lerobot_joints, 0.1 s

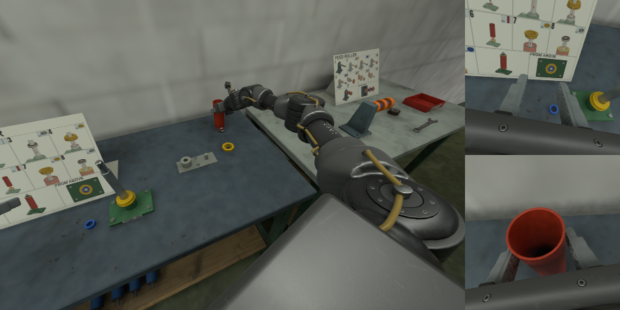R joints 76 47 -80 52 -27 -9 -92, 813 -525 103, 83 -4 -56, -4 -100 0, 61. L joints 71 50 -53 123 -70 -35 -60, 604 223 213, 75 -34 -56, -41 -91 0, 41. Torso joints 748. Base. Head -39 44. Camera 114 -52 569, 56 -46 -69, -63 -77 0
{"right_j1.pos": 76.0, "right_j2.pos": 46.9, "right_j3.pos": -80.4, "right_j4.pos": 52.1, "right_j5.pos": -26.8, "right_j6.pos": -9.3, "right_j7.pos": -92.3, "right_grip.pos": 55, "left_j1.pos": 70.8, "left_j2.pos": 49.5, "left_j3.pos": -52.7, "left_j4.pos": 123.3, "left_j5.pos": -69.7, "left_j6.pos": -34.8, "left_j7.pos": -59.5, "left_grip.pos": 38, "t1.pos": 748.4, "forward.pos": 0.0, "left.pos": 0.0, "turn_left.pos": 0.0, "pan.pos": -39.2, "tilt.pos": 43.7}

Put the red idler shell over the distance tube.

{"right_j1.pos": 76.0, "right_j2.pos": 46.9, "right_j3.pos": -80.4, "right_j4.pos": 51.9, "right_j5.pos": -26.8, "right_j6.pos": -9.2, "right_j7.pos": -92.4, "right_grip.pos": 24, "left_j1.pos": 70.8, "left_j2.pos": 49.5, "left_j3.pos": -52.8, "left_j4.pos": 123.3, "left_j5.pos": -69.8, "left_j6.pos": -34.8, "left_j7.pos": -59.5, "left_grip.pos": 38, "t1.pos": 748.4, "forward.pos": 0.0, "left.pos": 0.0, "turn_left.pos": 0.0, "pan.pos": -39.1, "tilt.pos": 43.7}
